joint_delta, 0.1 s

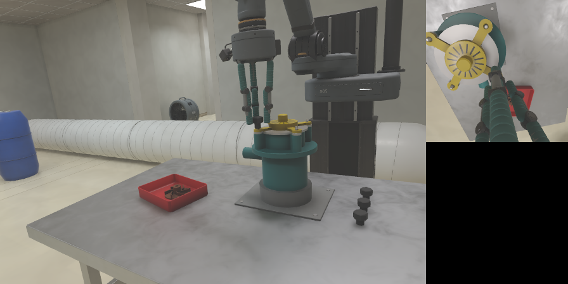R joints 25 -20 27 100 -17 63 -143, 568 -96 990, -1 0 -100, 85 52 -1, 33. Torso joints 777. Camera 1204 192 1104, -81 -54 -23, -54 84 -9

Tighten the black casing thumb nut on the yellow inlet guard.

R509491499501506498436500
